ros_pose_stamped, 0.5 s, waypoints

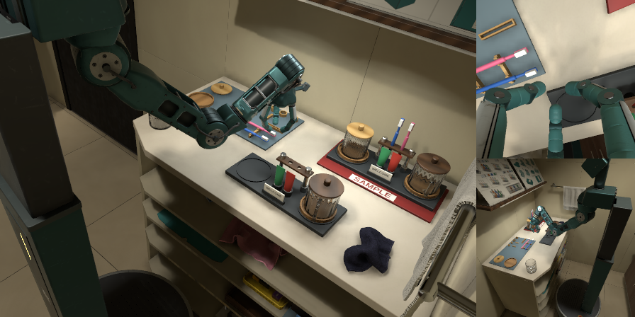R 577 -102 121, 2 0 -100, -70 -72 -1, 31, tips 0 -24 152, 21 12 153, -20 12 152. Base. Camera -263 -728 821, 57 52 -63, 72 -69 8
pose: {position: {x: 0.5770, y: -0.1017, z: 0.1210}, orientation: {x: -0.927, y: 0.376, z: -0.008, w: 0.002}}
gripper: {position: 0.0312}
thumb: {thumb_x: 0.0000, thumb_y: -0.0245, thumb_z: 0.1525}
index: {index_x: 0.0207, index_y: 0.0119, index_z: 0.1526}
middle: {middle_x: -0.0202, middle_y: 0.0117, middle_z: 0.1522}
base: {forward: 0.0000, left: 0.0000, turn_left: 0.000}

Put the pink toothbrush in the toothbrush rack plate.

pose: {position: {x: 0.6345, y: -0.0246, z: 0.0764}, orientation: {x: -0.976, y: 0.212, z: 0.003, w: 0.040}}
gripper: {position: 0.0311}
thumb: {thumb_x: 0.0000, thumb_y: -0.0239, thumb_z: 0.1516}
index: {index_x: 0.0205, index_y: 0.0115, index_z: 0.1522}
middle: {middle_x: -0.0204, middle_y: 0.0120, middle_z: 0.1523}
